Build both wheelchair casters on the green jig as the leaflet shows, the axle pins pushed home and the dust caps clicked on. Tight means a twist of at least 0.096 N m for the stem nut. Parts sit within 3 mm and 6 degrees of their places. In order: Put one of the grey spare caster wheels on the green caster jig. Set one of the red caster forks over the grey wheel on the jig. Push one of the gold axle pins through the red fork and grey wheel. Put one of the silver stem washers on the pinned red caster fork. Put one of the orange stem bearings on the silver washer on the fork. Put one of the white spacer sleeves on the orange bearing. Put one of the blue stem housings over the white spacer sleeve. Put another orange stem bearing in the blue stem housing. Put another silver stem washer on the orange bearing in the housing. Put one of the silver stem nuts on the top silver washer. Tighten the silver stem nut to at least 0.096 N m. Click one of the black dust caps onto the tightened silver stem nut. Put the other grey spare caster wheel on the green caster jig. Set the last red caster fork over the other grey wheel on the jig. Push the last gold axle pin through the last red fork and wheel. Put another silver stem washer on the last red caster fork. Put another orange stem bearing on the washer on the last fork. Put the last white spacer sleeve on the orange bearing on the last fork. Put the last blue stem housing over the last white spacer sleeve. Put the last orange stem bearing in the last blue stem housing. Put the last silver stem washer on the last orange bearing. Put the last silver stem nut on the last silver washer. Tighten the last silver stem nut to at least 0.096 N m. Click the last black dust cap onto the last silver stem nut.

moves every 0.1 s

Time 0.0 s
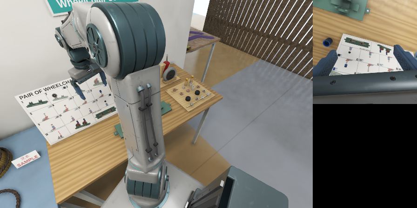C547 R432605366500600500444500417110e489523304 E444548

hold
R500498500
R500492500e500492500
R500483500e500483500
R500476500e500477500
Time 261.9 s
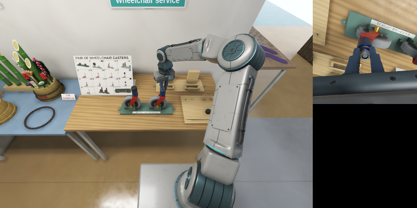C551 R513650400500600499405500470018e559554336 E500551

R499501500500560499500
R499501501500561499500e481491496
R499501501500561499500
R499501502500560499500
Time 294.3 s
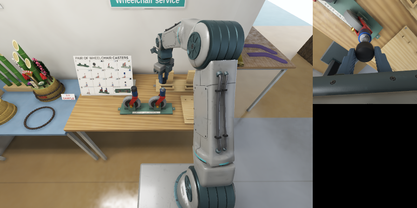C551 R513634402501600500570500571035e532539324 E500551

hold
hold
R500500500
hold
R500500501
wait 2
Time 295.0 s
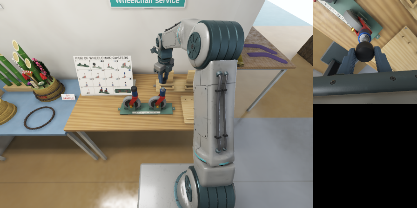C551 R513634402501600500570500571035e532540324 E500551

hold
R501507500
R501515500
R500524500
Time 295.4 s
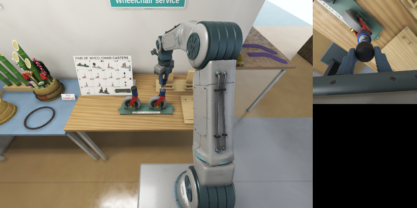C551 R513638402501600500570500571035e532540325 E500551

R500528500
R500526500
R501521500
R500515499
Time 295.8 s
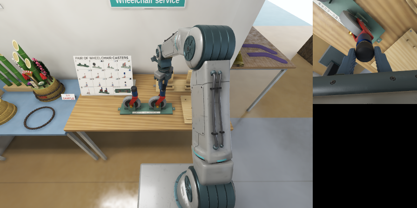C551 R513648402501600500570500571035e531544329 E500551

R500511499e504504505
R500510500e504504504
R501510500
R500510500
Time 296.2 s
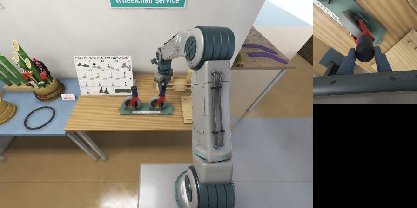C551 R512650402500600500570500571035e532545331 E500551

R501512500
R501513500
hold
R501512500499500500500
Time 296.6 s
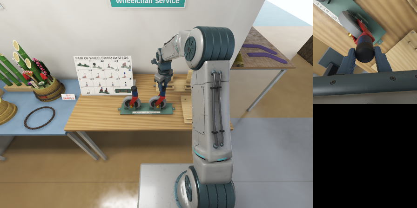C551 R513651402500600500570499571035e532545331 E500551

hold
hold
R501507500
R501503500
R501500500
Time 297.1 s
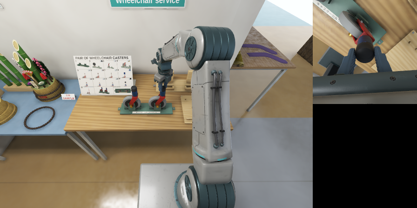C551 R513651402500600500570500571035e533545331 E500551

R501497500
hold
hold
R501498500
R501500500
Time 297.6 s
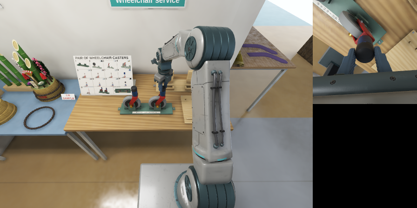C551 R513651402500600500570500571035e533545330 E500551

hold
hold
R501500500500500499517
hold
R500500499500500500500
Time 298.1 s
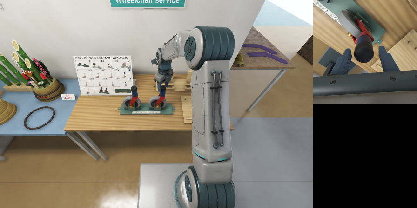C551 R513651402501600500570500571052e532545330 E500551

hold
hold
hold
R500495500
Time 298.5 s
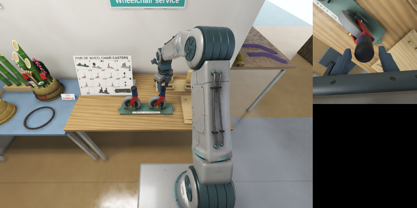C551 R513651402500600500570500571052e532545330 E500551

R500487500
R502476499
R505468497
R513462493
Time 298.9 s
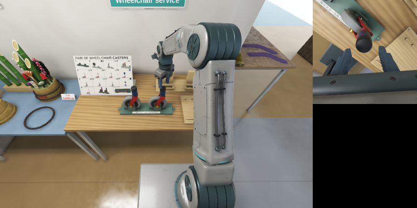C551 R514641401500600500570500571052e533542326 E500551

R520461488
R525463485
R524467486
R518476489
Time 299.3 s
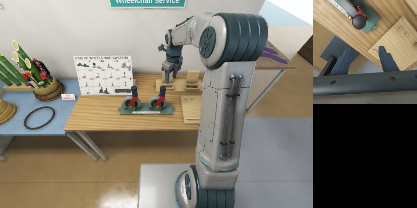C551 R523626396500600500570500571052e537534317 E500551

R511485493
R505493497
hold
hold
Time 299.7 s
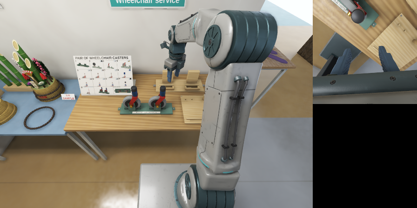C551 R525623394500600500570500571052e538532313 E500551

hold
hold
hold
hold
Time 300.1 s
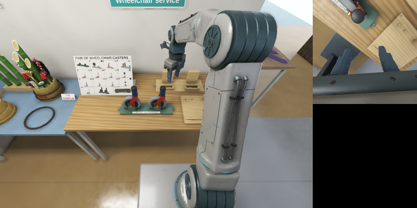C551 R525624394500600500570500571052e538532314 E500551

hold
hold
hold
hold
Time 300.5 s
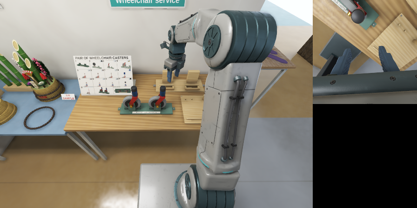C551 R525624394500600500570500571052e538532314 E500551

done
